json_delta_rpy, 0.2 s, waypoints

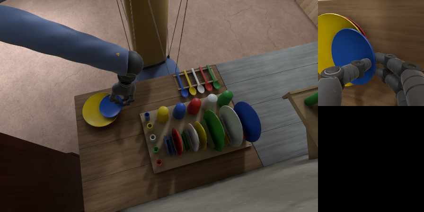R 546 -369 63, -1 -29 -96, 7 95 -29, 1, tips 0 -11 176, 15 13 177, -15 13 177. Base. Camera 983 -315 927, -37 14 -92, 33 94 1

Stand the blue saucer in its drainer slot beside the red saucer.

{"arm": {"position": {"x": -0.2, "y": -5.9, "z": 20.2}, "rotation": {"roll": 3.6, "pitch": -0.4, "yaw": 0.0}, "grip": 0.00, "thumb": {"thumb_x": 0.0, "thumb_y": 12.5, "thumb_z": -5.7}, "index": {"index_x": 0.0, "index_y": -8.9, "index_z": -3.1}, "middle": {"middle_x": 0.0, "middle_y": -9.5, "middle_z": -3.8}}}
